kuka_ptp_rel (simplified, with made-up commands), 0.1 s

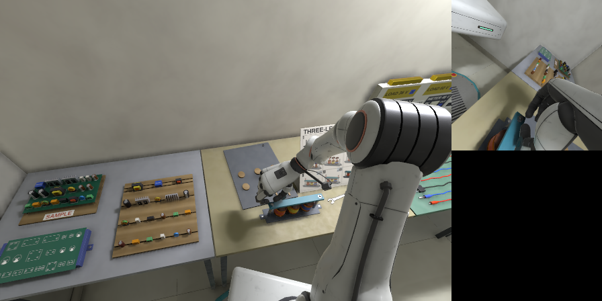R joints 4 32 112 16 75 -166, 476 86 98, -1 2 -100, -44 90 3, 5, tips 25 48 155, 25 86 157, 8 62 105, -14 57 94, -30 55 85. Torso joints 593. Base. Camera 20 174 859, 67 15 -73, 22 -98 0

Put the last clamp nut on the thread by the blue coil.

PTP_REL {A1 0.15, A2 -1.38, A3 0.33, A4 -0.29, A5 0.78, A6 0.80}
GRIP(6.3)
SET_thumb({thumb_x -0.2, thumb_y -1.2, thumb_z -0.1})
SET_index({index_x -0.3, index_y 1.4, index_z -0.1})
